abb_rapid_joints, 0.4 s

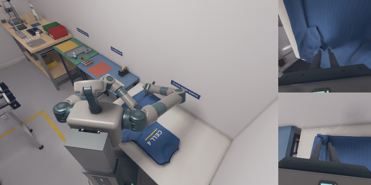R joints 77 45 -104 100 -138 51 119, 718 -261 39, 54 6 -84, -56 -72 -42, 29. L joints 81 -20 -115 103 -88 93 -79, 294 -93 47, 0 45 -89, -40 -81 -42, 28. Torso joints 758. Base. Camera -418 -316 1276, 67 9 -74, 13 -99 0
T_ROB_R: MoveAbsJ [76.6,45.3,-104.4,99.5,-137.7,51.4,118.6], vmax, fine, tool0;
T_ROB_R: g_MoveTo 28.8;
T_ROB_L: MoveAbsJ [80.7,-20.2,-115.0,102.7,-88.5,93.2,-78.8], vmax, fine, tool0;
T_ROB_L: g_MoveTo 28.4;
Set_torso [757.9];
Set_base [0.0,0.0,0.0];

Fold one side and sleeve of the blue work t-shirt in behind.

T_ROB_R: MoveAbsJ [85.0,45.1,-105.4,103.5,-125.7,61.5,112.8], vmax, fine, tool0;
T_ROB_R: g_MoveTo 32.8;
T_ROB_L: MoveAbsJ [85.0,-17.0,-107.2,110.1,-86.3,92.7,-79.6], vmax, fine, tool0;
T_ROB_L: g_MoveTo 32.4;
Set_torso [758.9];
Set_base [0.0,0.1,0.0];
